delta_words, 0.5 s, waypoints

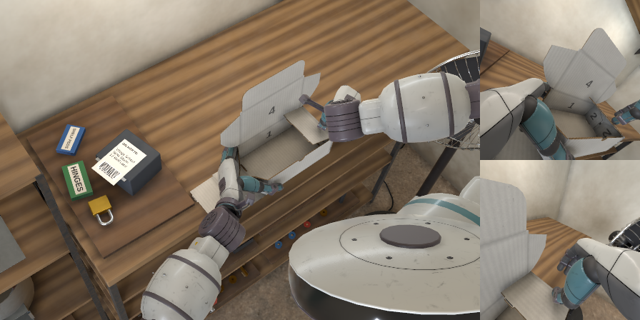R 297 1198 921, -17 96 24, 59 -10 80, 42, tips 21 32 151, 30 94 154, 6 94 155. L 121 1260 803, 73 40 56, 60 3 -80, 119, tips 19 15 149, 29 -141 144, 5 -134 152. Base. Camera 2158, 4 84 54, 100 -5 0

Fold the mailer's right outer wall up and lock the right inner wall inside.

R left 9 down 16 near 3 tipnear 1 cw 2 tipleft 1 open 40t508459500 L right 5 down 1 away 4 tipleft 1 close 3t502495502i502505502m500506501 B500500500
